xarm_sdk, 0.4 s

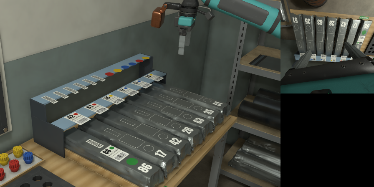R 697 77 399, 0 0 -100, 0 100 0, 110. Camera 509 1312 782, 25 -87 -43, -95 -30 5
arm.set_servo_cartesian([697.4, 77.4, 399.2, -180.0, 0.0, -180.0])
arm.set_gripper_position(850)

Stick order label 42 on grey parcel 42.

arm.set_servo_cartesian([710.1, 87.2, 394.0, -182.1, 2.3, -185.0])
arm.set_gripper_position(433)
